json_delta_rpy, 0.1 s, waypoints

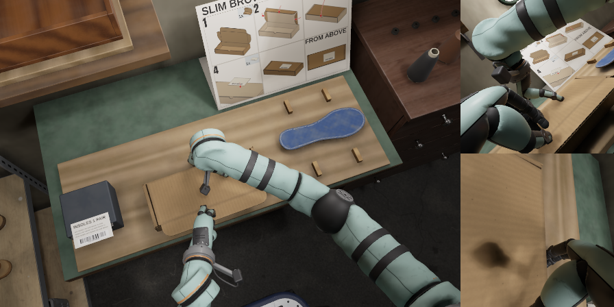R 573 17 51, -19 -39 -90, 73 56 -39, 79, tips 11 -6 103, 18 86 105, 3 86 105. L 438 62 104, 35 -27 -89, -89 19 -41, 3, tips 12 -31 105, 18 -47 105, 3 -47 105. Base. Camera 244 88 993, 35 -13 -93, -36 -93 0

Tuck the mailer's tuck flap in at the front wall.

{"right": {"position": {"x": 0.8, "y": -0.9, "z": -2.5}, "rotation": {"roll": 0.0, "pitch": -0.3, "yaw": 0.2}, "grip": 0.94, "thumb": {"thumb_x": -1.1, "thumb_y": 4.2, "thumb_z": 0.9}, "index": {"index_x": -0.1, "index_y": 0.5, "index_z": 1.0}, "middle": {"middle_x": 0.0, "middle_y": -0.1, "middle_z": -0.2}}, "left": {"position": {"x": 2.0, "y": -12.7, "z": -7.7}, "rotation": {"roll": -6.3, "pitch": 5.9, "yaw": 3.6}, "grip": 0.02, "thumb": {"thumb_x": 0.0, "thumb_y": -0.1, "thumb_z": -0.6}, "index": {"index_x": -0.3, "index_y": 0.1, "index_z": -0.1}, "middle": {"middle_x": 0.0, "middle_y": 0.2, "middle_z": -0.2}}, "base": {"forward": 0.0, "left": -0.1, "turn_left": 0.0}}
